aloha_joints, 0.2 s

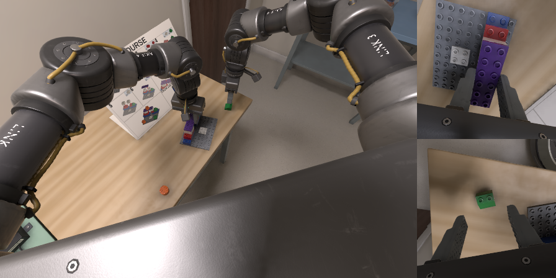R joints 93 22 -125 75 -57 11 83, 599 -253 89, 0 0 -100, -88 47 0, 56. L joints 84 -15 -112 57 -70 6 135, 529 -61 82, 0 0 -100, 50 87 0, 31. Torso joints 866. Camera 112 -17 683, 46 -13 -88, -27 -96 0
[1.472, -0.261, -1.959, 1.002, -1.215, 0.111, 2.353, 0.28, 1.618, 0.377, -2.187, 1.306, -0.995, 0.190, 1.457, 0.51, 0.866]

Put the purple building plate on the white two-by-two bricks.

[1.456, -0.271, -1.973, 0.972, -1.203, 0.114, 2.337, 0.00, 1.615, 0.374, -2.189, 1.294, -0.994, 0.196, 1.451, 0.51, 0.866]
